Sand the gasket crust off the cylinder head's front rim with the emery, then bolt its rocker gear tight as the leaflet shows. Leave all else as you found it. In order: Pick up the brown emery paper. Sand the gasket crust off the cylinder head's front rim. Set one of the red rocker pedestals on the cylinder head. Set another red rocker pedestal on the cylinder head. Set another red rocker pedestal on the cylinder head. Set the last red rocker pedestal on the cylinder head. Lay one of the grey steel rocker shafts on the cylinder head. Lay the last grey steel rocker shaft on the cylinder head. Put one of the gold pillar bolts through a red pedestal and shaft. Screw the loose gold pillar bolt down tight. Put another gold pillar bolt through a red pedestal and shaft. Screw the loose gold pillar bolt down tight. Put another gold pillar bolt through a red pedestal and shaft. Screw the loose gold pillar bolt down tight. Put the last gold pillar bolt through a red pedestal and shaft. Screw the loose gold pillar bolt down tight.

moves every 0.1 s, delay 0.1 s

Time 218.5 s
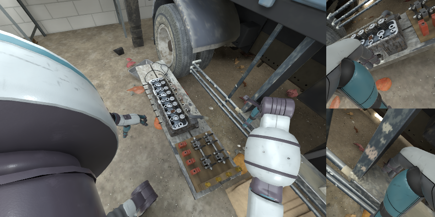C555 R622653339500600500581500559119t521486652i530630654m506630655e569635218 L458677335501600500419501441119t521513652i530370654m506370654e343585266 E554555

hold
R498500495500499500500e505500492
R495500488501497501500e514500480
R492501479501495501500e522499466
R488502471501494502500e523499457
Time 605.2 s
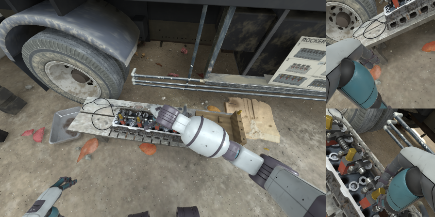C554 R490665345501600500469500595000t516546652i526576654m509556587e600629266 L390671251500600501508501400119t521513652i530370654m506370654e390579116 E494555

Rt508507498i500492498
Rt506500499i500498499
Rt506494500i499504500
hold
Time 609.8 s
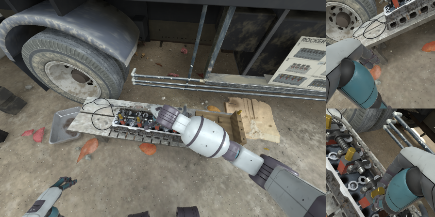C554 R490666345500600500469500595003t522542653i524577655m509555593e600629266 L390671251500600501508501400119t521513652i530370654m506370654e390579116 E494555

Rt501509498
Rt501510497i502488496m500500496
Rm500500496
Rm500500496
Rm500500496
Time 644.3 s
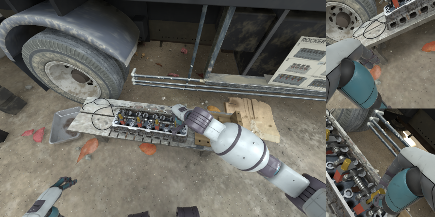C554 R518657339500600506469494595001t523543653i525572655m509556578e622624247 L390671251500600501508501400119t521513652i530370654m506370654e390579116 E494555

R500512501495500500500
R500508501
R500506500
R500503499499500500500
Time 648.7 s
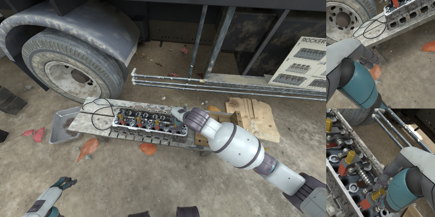C554 R518664339500600500469500595000t516544653i530571656m509556587e621624248 L390671251500600501508501400119t521513652i530370654m506370654e390579116 E494555

Rt510509497i496490497
Rt508510497
Rt504499499i499499499
Rt502496500i499502499
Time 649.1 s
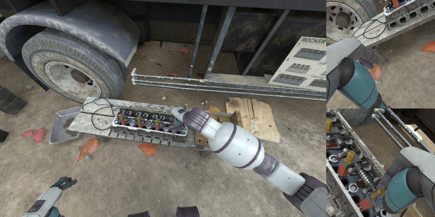C554 R518664339500600500469500595002t524543653i524574656m509556587e621624248 L390671251500600501508501400119t521513652i530370654m506370654e390579116 E494555

Rt500496500i500502499
Rt495497500i504501499
R500500500t490501500i510498500
Rt486505500i513494500
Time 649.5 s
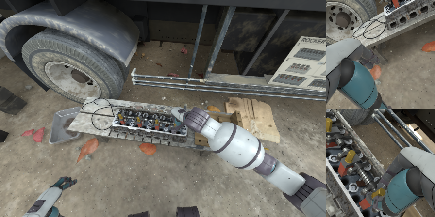C554 R518664339500600500469500595007t522539653i526577655m509556587e621624248 L390671251500600501508501400119t521513652i530370654m506370654e390579116 E494555

Rt488507500i511493500
Rt495508499i504492499
Rt503509499i498491498
Rt508510499i495490498
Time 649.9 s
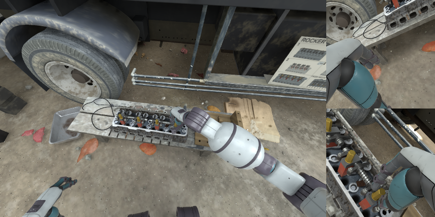C554 R518664339500600500469500595000t509546653i538569655m509556587e621624248 L390671251500600501508501400119t521513652i530370654m506370654e390579116 E494555

Rt510507500i496493499
Ri496494498
Rt509506499
Rt509506498i495494497
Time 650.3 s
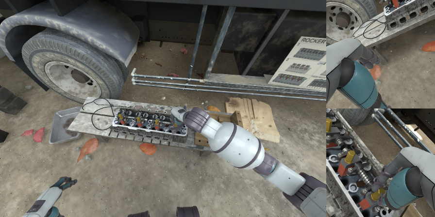C554 R518664339500600500469500595000t512546654i535568656m509556587e621624248 L390671251500600501508501400119t521513652i530370654m506370654e390579116 E494555

Rt511507498i495494497
Rt511507497i494493497
Rt512508497i495492497
Rt511509497i495491497
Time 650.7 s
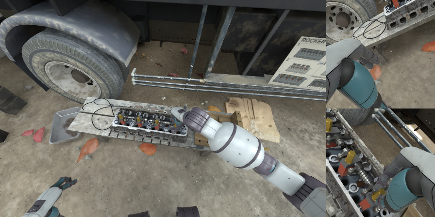C554 R518664339500600500469500595000t516544653i529572656m509556587e621624248 L390671251500600501508501400119t521513652i530370654m506370654e390579116 E494555

Rt510510497
Rt505500499i498499499
Rt503498499i499502499
Rt502496499i500503499
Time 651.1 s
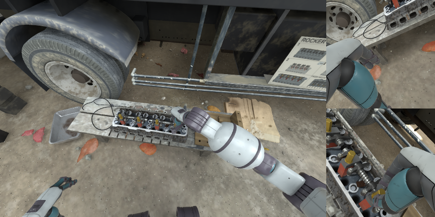C554 R518664340500600500469500595003t524542653i524574656m509556587e621624248 L390671251500600501508501400119t521513652i530370654m506370654e390579116 E494555

Rt498497500i502502499
Rt492499500i508499499
R500500500t487504500i512496500
Rt486507500i512493500
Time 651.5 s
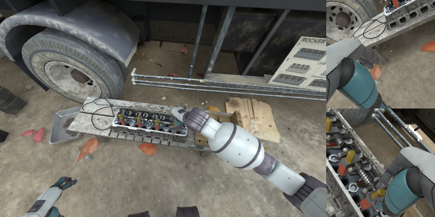C554 R518664339500600500469500595007t520539653i529576655m509556587e621624248 L390671251500600501508501400119t521513652i530370654m506370654e390579116 E494555

Rt492508500i507492500
Rt500508500i500492499
Rt507510499i496490498
Rt509510499i495490498
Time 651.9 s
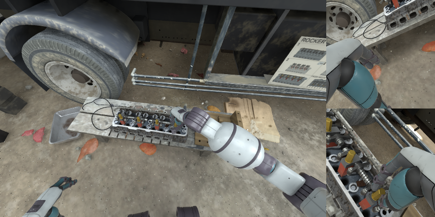C554 R519664339500600500469500595000t510547653i537567655m509556587e621624248 L390671251500600501508501400119t521513652i530370654m506370654e390579116 E494555

Rt509506499i496494498
Rt509506499i496494498
Rt510506498i495495497
Rt510506498i495494497
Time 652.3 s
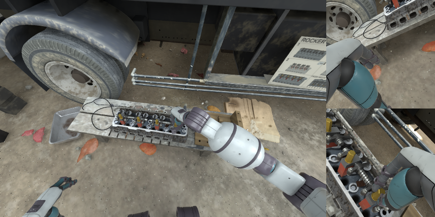C554 R518664339500600500469500595000t512546653i534568656m509556587e621624248 L390671251500600501508501400119t521513652i530370654m506370654e390579116 E494555

Rt511507498i495494497
Rt511508497i495492496
Rt511509497i495491497
Rt510509497
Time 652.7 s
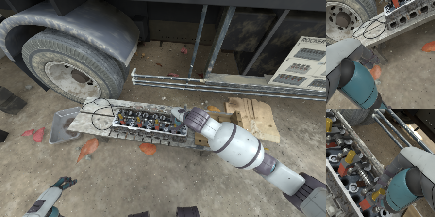C554 R518664339500600500469500595001t518543653i528573656m509556587e621624248 L390671251500600501508501400119t521513652i530370654m506370654e390579116 E494555

Rt509510497
Rt504499499i499500499
Rt502496500i499503499
Rt500496500i501503499
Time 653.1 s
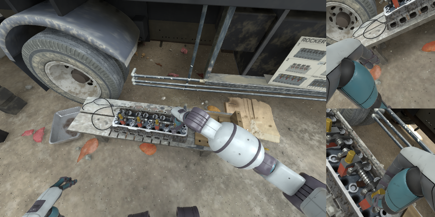C554 R518664340500600500469500595003t524542653i524575656m509556587e621624248 L390671251500600501508501400119t521513652i530370654m506370654e390579116 E494555

Rt494498500i505501499
Rt489502500i511497500
Rt486506500i513494500
Rt490507500i510492500
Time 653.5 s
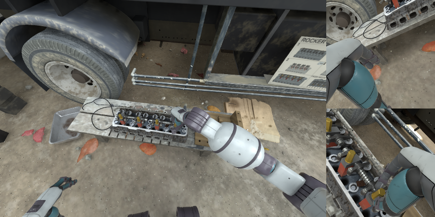C554 R519664339500600500469500595005t517540653i532576655m509556587e621624248 L390671251500600501508501400119t521513652i530370654m506370654e390579116 E494555

Rt497508499i503492499
Rt504509499i496491498
Rt508510499i494490498
Rt509507499i495494498
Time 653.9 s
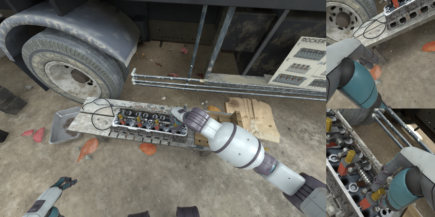C554 R519664339500600500469500595000t511547653i536567655m509556587e621624248 L390671251500600501508501400119t521513652i530370654m506370654e390579116 E494555

Rt509506499
R500501500t510506498
Rt510507498i496494497
Rt511507498i495494497
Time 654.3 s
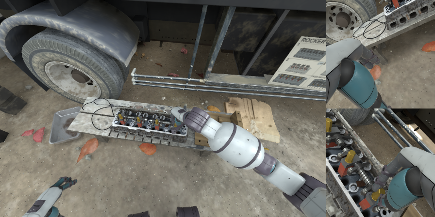C554 R519664339500600500469500595000t513545653i534569655m509556587e621624248 L390671251500600501508501400119t521513652i530370654m506370654e390579116 E494555

Rt511507498i494493497
Rt511508497i494492497
Rt511509497
hold
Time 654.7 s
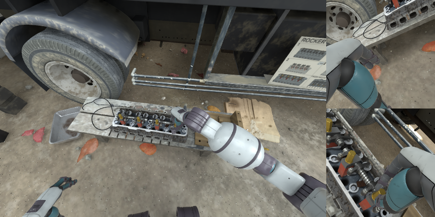C554 R518664339499600500469500595001t519543653i527573656m509556587e621624248 L390671251500600501508501400119t521513652i530370654m506370654e390579116 E494555

Rt504500499i498499499
Rt503497499i499502499
Rt501496499i499503499
Rt497497500i503501500
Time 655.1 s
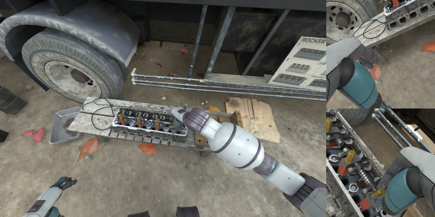C554 R518664339500600500469500595005t524541653i524576655m509556587e621624248 L390671251500600501508501400119t521513652i530370654m506370654e390579116 E494555

Rt491500500i509499500
Rt487504500i513495500
Rt487507500i512493499
Rt494508500i506492499
